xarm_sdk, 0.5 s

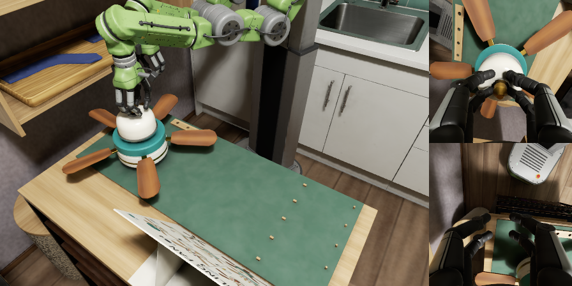R 462 -156 138, 0 0 -100, -45 89 0, 31, tips 18 -24 146, 18 23 146, -18 23 146, -18 -23 146. L 642 123 218, -1 0 -100, 85 52 -1, 18, tips 18 17 147, 18 -17 146, -18 -19 148, -18 19 148. Base. Camera 888 878 786, -41 -59 -69, -81 59 -3
right.set_servo_cartesian([462.3, -155.5, 137.9, 179.9, -0.2, -153.2])
right.set_gripper_position(210)
right.move_thumb(18.2, -23.8, 146.3)
right.move_index(18.4, 23.3, 146.1)
right.move_middle(-18.4, 23.1, 146.1)
right.move_ring(-18.4, -23.0, 146.1)
left.set_servo_cartesian([642.2, 123.2, 217.9, -179.6, -0.1, 121.3])
left.set_gripper_position(122)
left.move_thumb(17.9, 17.1, 146.9)
left.move_index(18.4, -17.1, 146.4)
left.move_middle(-18.4, -19.2, 148.0)
left.move_ring(-18.4, 19.3, 147.9)
base.move(0.0, 0.0, 0.0)

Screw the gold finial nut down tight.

right.set_servo_cartesian([462.7, -155.6, 137.8, 179.9, -0.2, -153.2])
right.set_gripper_position(211)
right.move_thumb(18.2, -23.9, 146.2)
right.move_index(18.4, 23.4, 146.1)
right.move_middle(-18.4, 22.8, 146.2)
right.move_ring(-18.4, -23.1, 146.0)
left.set_servo_cartesian([661.7, 121.8, 217.3, -179.9, 0.1, 53.6])
left.set_gripper_position(110)
left.move_thumb(18.9, 16.1, 146.9)
left.move_index(18.4, -16.1, 146.9)
left.move_middle(-18.4, -9.3, 144.8)
left.move_ring(-18.4, 8.8, 144.8)
base.move(-0.1, 0.0, 0.0)
